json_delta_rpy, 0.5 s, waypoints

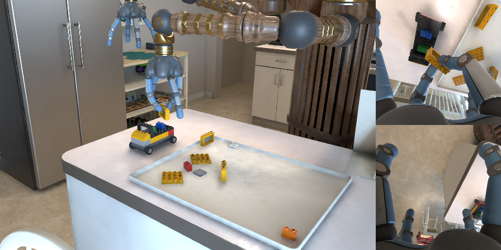R 751 -351 1233, 0 0 -100, 0 100 0, 195, tips 0 -110 179, 109 0 179, 0 109 179, -109 0 179. L 773 185 1075, 2 0 -100, -100 -8 -2, 12, tips 0 15 179, 132 0 168, 0 -16 180, -132 0 168. Base. Camera 1128 1309 1439, -35 -87 -35, -93 37 1

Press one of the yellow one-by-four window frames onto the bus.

{"right": {"position": {"x": 0.3, "y": -0.4, "z": 0.0}, "ring": {"ring_x": 0.1, "ring_y": 0.0, "ring_z": 0.0}}, "left": {"position": {"x": -27.1, "y": -65.5, "z": -5.8}, "rotation": {"roll": -0.3, "pitch": -0.1, "yaw": 22.9}, "grip": 0.00, "thumb": {"thumb_x": 0.0, "thumb_y": -4.1, "thumb_z": -2.0}, "index": {"index_x": -0.4, "index_y": 0.0, "index_z": 0.2}, "middle": {"middle_x": 0.0, "middle_y": 6.0, "middle_z": -2.8}, "ring": {"ring_x": 0.4, "ring_y": 0.0, "ring_z": 0.2}}}
